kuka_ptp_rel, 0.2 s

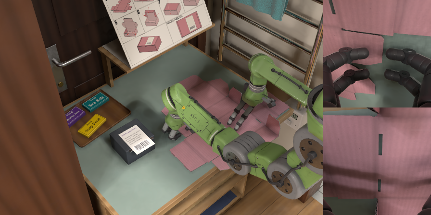R joints -8 -1 42 58 42 -122 -39, 524 -134 -4, 2 0 -100, 0 100 0, 126, tips 19 -101 127, 18 105 127, -18 102 129, -18 -103 128. L joints -1 17 33 43 44 -99 -60, 640 129 7, 20 -24 -95, 3 97 -24, 22, tips 18 19 130, 18 -19 130, -18 -19 131, -18 19 131. Torso joints 714. Base. Camera -138 783 1140, 57 -42 -71, -62 -78 -4

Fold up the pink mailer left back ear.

R: PTP_REL {A1 0.01, A2 0.08, A3 -0.05, A4 -0.07, A5 -0.01, A6 0.03, A7 -0.03}
R: SET_index({index_x 0.0, index_y -1.1, index_z 0.1})
L: PTP_REL {A1 -0.34, A2 0.28, A3 -0.35, A4 -0.27, A5 -0.29, A6 0.53, A7 0.03}
L: GRIP(22.4)
